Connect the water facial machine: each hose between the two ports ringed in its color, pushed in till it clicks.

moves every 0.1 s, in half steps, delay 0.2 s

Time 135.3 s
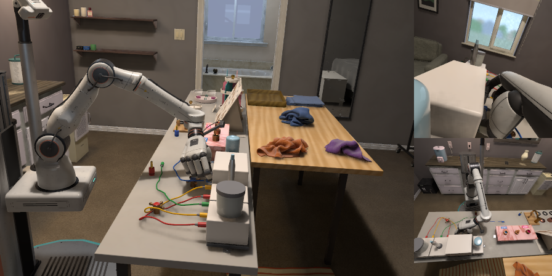C519 R510652560532589468477474406000t523549655i531576657m509564589r486562579l469560572e402557598

hold
R497500494
R495502495t507517493i502484490
hold
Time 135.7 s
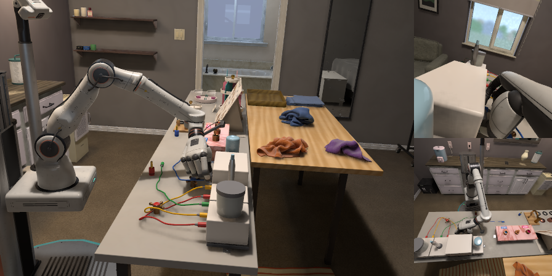C519 R511652560532589468477474406001t522548655i528577657m509564589r486562579l469560572e402557598

R495500495
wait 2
R495500495
R493500495
hold
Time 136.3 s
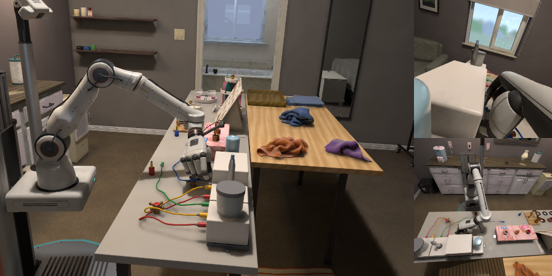C519 R511652560532589468478474406001t524548655i526577657m509564589r486562579l469560572e402557598

hold
hold
R498498498500500500500
hold
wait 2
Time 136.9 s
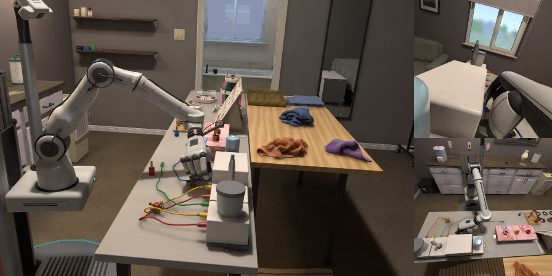C519 R510652560532589468478474406001t524548655i526576657m509564589r486562579l469560572e402556598

R498498498500500500500
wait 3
Rt504512495i502489493
Rt501504498i501497498
Rt500499500i500501500l500500501
Rt500498500i500502500r501500500l499500500
Rt500498500i499502500
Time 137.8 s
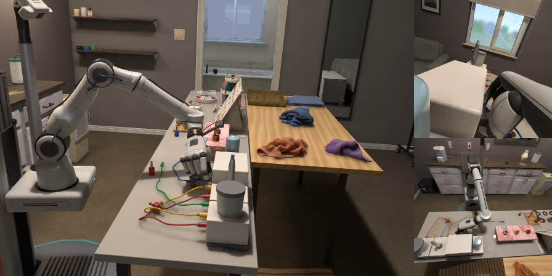C519 R510652560532589468479474406001t524548655i526577657m509564589r486562579l469560572e402556598

Rt500497500i499503500
Rt500494500i499508500m500499503r499499502l501500502
Rt500493500i499511500m500498509r499497506l502496504
Rt500497500m500497511r500495507l503495506
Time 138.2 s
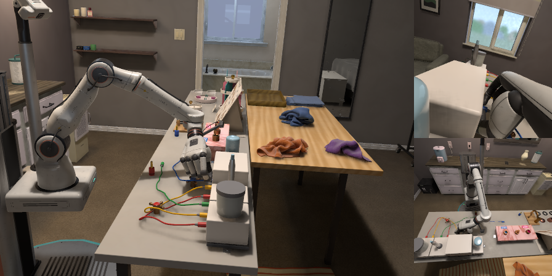C519 R510652560532589468478474406007t524544655i526581657m509564589r486561579l468560572e402556598

Rt500501500m500498510r500498508l501498505
Rt500503500m499500508r500500506l501500504
Rr500500506l500500503
Rt500502499r500499504
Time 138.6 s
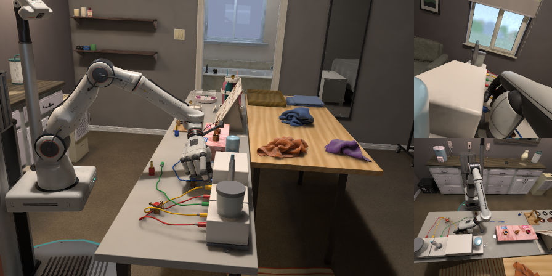C519 R510652560532589468478474406012t524542655i525590657m509561602r486558588l469556579e402556598

Rm500501502r500500503l500500502
Rr500500502l501500503
hold
R496496500l501500503
R482486504502504500500
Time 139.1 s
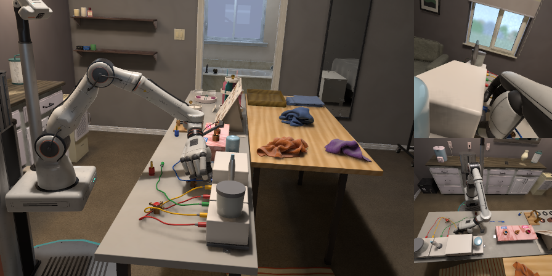C519 R510652560532589468478474406011t524544654i525590657m509562605r486557593l470555582e402556598

R469472508502502500500l500500501
R456460519502490500500
R449458528502478502500t500497500i499502499
R451464530504472502500
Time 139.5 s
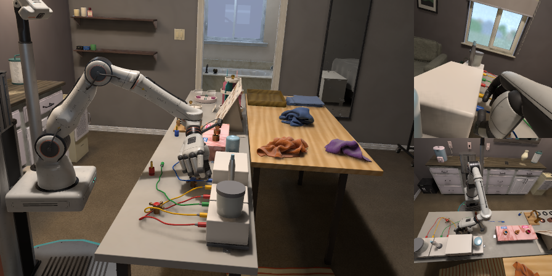C519 R505647563533589470480475405011t524544654i525590657m509562605r486557594l470555584e395552598

R459474527504468502500
R465480528504466502500
R467482528506464503500
R465482528506464503500
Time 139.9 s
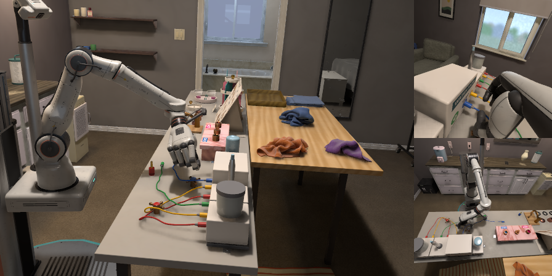C519 R496641570538590480503477403015t524541654i524592656m509562605r486557594l470555584e376544595

R465480526506464501500
R465482528504464502500
R467484526504464502500
R467486526506464503500
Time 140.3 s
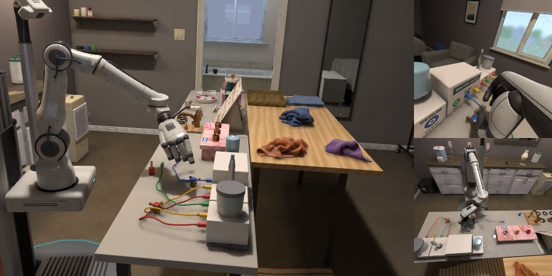C519 R490638576540591493527481406015t524541654i524592656m509562605r486557594l470555584e358540591

R469488526506464503500
R469492526504464504500
R469496526504464504500
R471498526504464504500
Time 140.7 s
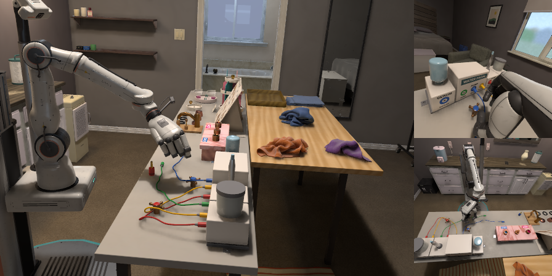C519 R483635583539592507552484416015t524541654i524592656m509562605r486557594l470555584e343540588

R471500528504466504500
R469504528503464506500
R471506528503466506500
R477506525502470504500
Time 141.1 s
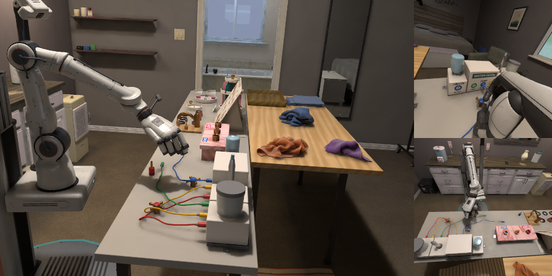C519 R476636590532593519573488433015t524541654i524592656m509562605r486557594l470555584e332542588

R480510520502474504500
R480510518502474504500
R480510518502476504500
R482512518502476504500
